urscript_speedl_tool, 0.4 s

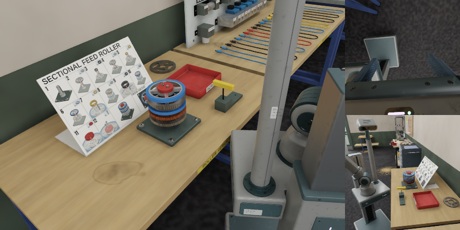R 722 394 875, 0 100 0, 99 0 -13, 110. Base. Camera 682, -4 59 80, 100 7 0

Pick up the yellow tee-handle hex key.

speedl(in_tool([-0.001, -0.122, 0.010, 0.00, 0.00, 0.12]), a=5)
rq_move(0)
set_base([0.000, 0.000, 0.000])
